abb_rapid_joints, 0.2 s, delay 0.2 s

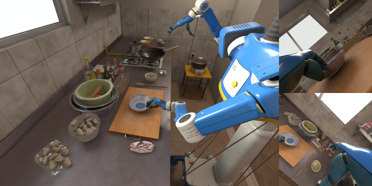R joints -15 75 58 125 89 -99 20, 365 -447 459, 0 0 -100, 100 0 0, 96, tips 15 -37 107, 21 130 107, 4 130 108. L joints 48 12 -97 83 -36 -81 113, 531 -106 57, 68 -11 -72, -71 12 -69, 0, tips 14 -41 124, 21 -52 125, 3 -53 125. Torso joints 769. Base. Camera 460 636 734, 15 -79 -60, -98 -19 0
T_ROB_R: MoveAbsJ [-15.2,75.2,57.9,125.4,88.6,-98.5,20.2], vmax, fine, tool0;
T_ROB_R: g_MoveTo 96.0;
T_ROB_R: Set_thumb [15.5,-36.5,106.6];
T_ROB_R: Set_index [21.2,129.6,106.8];
T_ROB_R: Set_middle [3.9,130.4,108.3];
T_ROB_L: MoveAbsJ [48.2,12.2,-97.1,82.7,-36.4,-80.6,112.9], vmax, fine, tool0;
T_ROB_L: g_MoveTo 0.0;
T_ROB_L: Set_thumb [14.4,-40.9,124.0];
T_ROB_L: Set_index [21.1,-51.8,125.4];
T_ROB_L: Set_middle [2.7,-53.4,124.9];
Set_torso [769.1];
Set_base [0.0,0.0,0.0];

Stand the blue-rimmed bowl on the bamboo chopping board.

T_ROB_R: MoveAbsJ [-15.2,75.3,57.7,125.2,88.5,-98.4,20.2], vmax, fine, tool0;
T_ROB_R: Set_thumb [15.5,-36.6,106.4];
T_ROB_R: Set_index [21.2,130.0,107.6];
T_ROB_R: Set_middle [4.0,130.2,108.4];
T_ROB_L: MoveAbsJ [47.5,11.4,-97.4,80.4,-37.2,-79.6,114.0], vmax, fine, tool0;
T_ROB_L: Set_thumb [21.9,-77.2,103.8];
T_ROB_L: Set_index [18.2,-23.0,108.4];
T_ROB_L: Set_middle [4.4,-42.4,118.4];
Set_base [0.0,-0.2,0.0];
